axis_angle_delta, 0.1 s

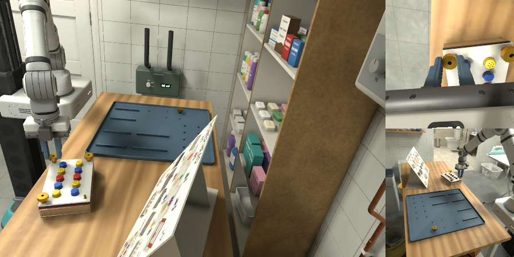R 269 -502 79, 0 0 -100, 98 22 0, 23. Base. Camera 643 -1196 614, 4 86 -50, 99 1 10

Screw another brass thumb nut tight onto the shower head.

position: 0.0 0.0 -0.1; rotation: 0.00 0.00 -1.00 14.1; gripper: 1.8
